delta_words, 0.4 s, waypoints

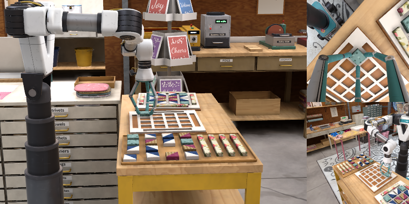R -40 572 2009, 0 100 0, 95 0 31, 49, tips 0 -30 199, 26 16 199, -27 16 200. Base. Camera 605, 0 25 97, 100 1 0

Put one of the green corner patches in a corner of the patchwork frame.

R down 3t500499500i500501500m499500500 B500500500
